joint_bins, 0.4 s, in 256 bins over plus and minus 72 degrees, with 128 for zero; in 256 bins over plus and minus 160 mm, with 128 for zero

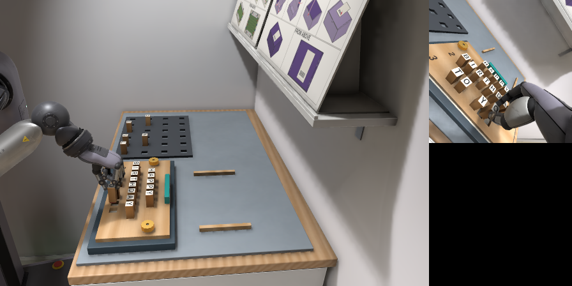R joints 144 123 58 132 -115 -86 22, 357 -375 92, 0 0 -100, 98 -18 0, 5, tips 13 27 104, 13 52 105, 6 38 53, -8 35 47. Torso joints 751. Base. Camera 389 -1061 552, 26 84 -47, 96 -28 3

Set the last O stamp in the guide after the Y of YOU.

128 128 128 128 128 128 128 0 128 128 128 128 128 128 128 128 128 128 128 128 128 128 128 128
